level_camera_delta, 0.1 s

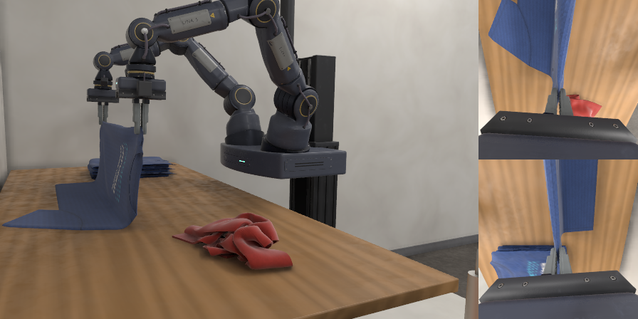R -515 50 1565, -3 100 -2, -90 -4 -44, 5. L -239 49 1001, -3 100 -1, 90 3 43, 4. Base. Camera 1086, 0 12 99, 100 -1 0

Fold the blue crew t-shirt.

R522514512499500504502 L523514511498500504497 B500500500
